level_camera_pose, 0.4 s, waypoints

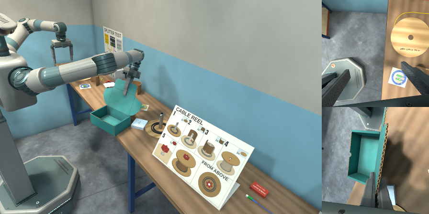R -187 569 1107, -25 89 -39, 49 46 74, 3. L -760 517 1531, -13 98 11, 63 0 77, 128. Base. Camera 755, 4 51 86, 100 -8 0
R453642527475589461549546574003 L310629633487598511563500577128 B500500500

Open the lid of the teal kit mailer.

R443640556483597483569524568000
